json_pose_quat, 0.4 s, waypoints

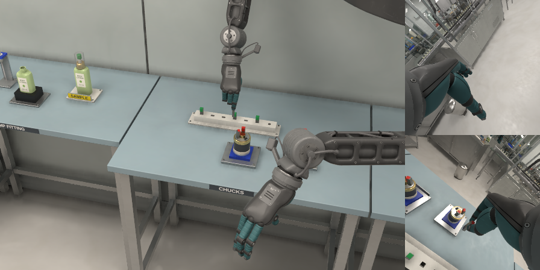R 161 -414 174, -4 -4 -100, 75 66 -6, 0, tips 15 37 124, 16 59 126, 7 45 63, -11 43 56. L 599 95 292, 0 0 -100, -100 0 0, 96, tips 15 12 123, 21 -106 124, 4 -106 125, -13 -107 122. Base. Camera 1210 593 1171, -53 -59 -61, -74 67 0
{"right": {"position": [0.161, -0.414, 0.174], "rotation": [0.012, -0.414, -0.910, 0.028], "gripper": 0.000, "thumb": [0.015, 0.037, 0.124], "index": [0.016, 0.059, 0.126], "middle": [0.007, 0.045, 0.063], "ring": [-0.011, 0.043, 0.056]}, "left": {"position": [0.599, 0.095, 0.292], "rotation": [0.000, 0.707, -0.707, 0.000], "gripper": 0.096, "thumb": [0.015, 0.012, 0.123], "index": [0.021, -0.106, 0.124], "middle": [0.004, -0.106, 0.125], "ring": [-0.013, -0.107, 0.122]}, "base": [0.000, 0.000, 0.000]}

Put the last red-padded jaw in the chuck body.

{"right": {"position": [0.181, -0.345, 0.172], "rotation": [0.023, -0.654, -0.756, 0.031], "gripper": 0.001, "thumb": [0.016, 0.051, 0.120], "index": [0.018, 0.044, 0.121], "middle": [0.006, 0.045, 0.063]}}
